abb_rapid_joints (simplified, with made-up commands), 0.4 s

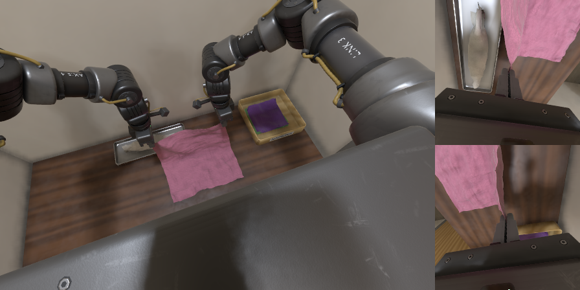R joints 88 15 -126 86 -59 2 73, 512 -193 145, -7 -9 -99, 100 -1 -7, 2. L joints 89 3 -129 80 -55 8 -102, 516 102 146, -7 5 -100, -100 1 7, 2. Torso joints 917. Base. Camera 111 -21 793, 43 -16 -89, -34 -94 0
T_ROB_R: MoveAbsJ [87.7,14.7,-126.4,86.1,-59.2,2.3,72.5], v10, fine, tool0;
T_ROB_R: g_MoveTo 1.7;
T_ROB_L: MoveAbsJ [88.5,3.0,-128.7,80.3,-55.0,7.8,-101.8], v10, fine, tool0;
T_ROB_L: g_MoveTo 1.7;
Set_torso [916.8];
Set_base [0.0,0.0,0.0];

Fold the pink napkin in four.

T_ROB_R: MoveAbsJ [85.5,19.4,-122.8,94.1,-59.6,-5.5,75.0], v80, fine, tool0;
T_ROB_R: g_MoveTo 2.8;
T_ROB_L: MoveAbsJ [87.9,5.2,-127.4,88.2,-54.3,0.7,-97.4], v80, fine, tool0;
T_ROB_L: g_MoveTo 2.8;
